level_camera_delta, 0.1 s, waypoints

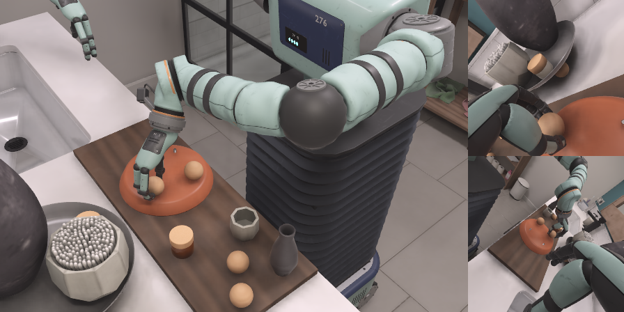R -319 500 894, 0 100 0, 55 0 -83, 81, tips 13 -10 103, 18 89 104, 3 90 105. L -148 634 607, 0 100 0, 40 0 92, 30, tips 13 -17 104, 18 -60 105, 3 -60 105. Base. Camera 696, 0 68 74, 100 0 0

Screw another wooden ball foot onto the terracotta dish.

R500500499500499501500t500500500 L500500501501588499484t502470490i500518494m501508497 B501499500
